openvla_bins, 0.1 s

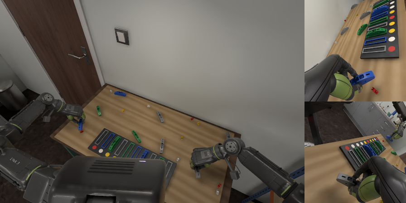R 209 312 777, -4 66 75, -100 -3 -2, 3, tips 15 33 124, 17 58 125, 7 44 69, -10 40 61, -21 40 55. L -417 121 956, 5 67 74, -98 16 -9, 3, tips 15 -34 124, 16 -59 125, 6 -44 68, -10 -40 60, -21 -39 55. Base. Camera 883, -1 -67 -74

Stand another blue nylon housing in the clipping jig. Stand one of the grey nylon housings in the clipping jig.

115 127 129 128 136 137 0 128 128 128 128 128 128 128 128 128 128 128 128 128 128 128 144 134 123 129 137 139 0 128 128 128 128 128 128 128 128 127 128 127 126 127 128 126 128 128 128
